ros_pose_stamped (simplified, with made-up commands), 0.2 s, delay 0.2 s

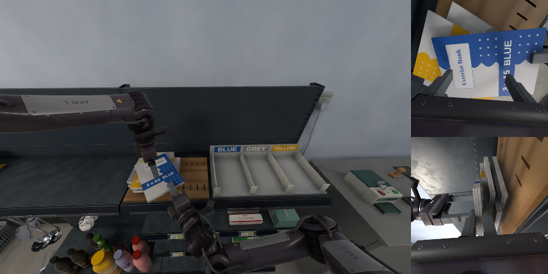R 473 117 1125, 85 53 -1, -1 -1 -100, 11. L 556 198 1162, 0 0 -100, -92 -38 0, 100. Base. Camera 145 -2 1594, 81 -4 -58, -4 -100 0
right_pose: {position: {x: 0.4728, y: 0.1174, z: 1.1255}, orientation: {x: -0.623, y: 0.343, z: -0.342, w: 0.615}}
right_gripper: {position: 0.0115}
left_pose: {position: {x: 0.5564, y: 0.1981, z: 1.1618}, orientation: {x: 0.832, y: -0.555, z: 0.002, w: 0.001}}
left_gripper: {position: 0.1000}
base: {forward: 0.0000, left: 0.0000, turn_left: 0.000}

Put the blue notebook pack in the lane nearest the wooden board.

right_pose: {position: {x: 0.4782, y: 0.0459, z: 1.1365}, orientation: {x: -0.592, y: 0.397, z: -0.391, w: 0.582}}
right_gripper: {position: 0.0000}
left_pose: {position: {x: 0.5852, y: 0.2099, z: 1.1794}, orientation: {x: 0.832, y: -0.555, z: 0.001, w: 0.000}}
base: {forward: -0.0001, left: 0.0000, turn_left: 0.000}
